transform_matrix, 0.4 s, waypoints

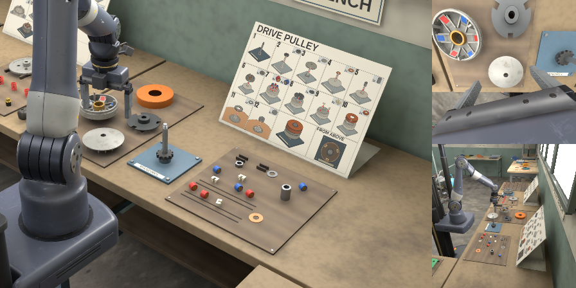R 384 164 102, -1 0 -100, 32 -95 0, 110. Base. Camera -681 -969 1000, 68 49 -54, 61 -79 5
matrix: 0.948 0.319 -0.007 0.384 0.319 -0.948 -0.004 0.164 -0.008 0.002 -1.000 0.102; gripper: 0.110
base: 0.000 0.000 0.000

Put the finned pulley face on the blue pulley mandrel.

matrix: 0.949 0.315 -0.007 0.382 0.315 -0.949 0.000 0.166 -0.007 -0.002 -1.000 0.033
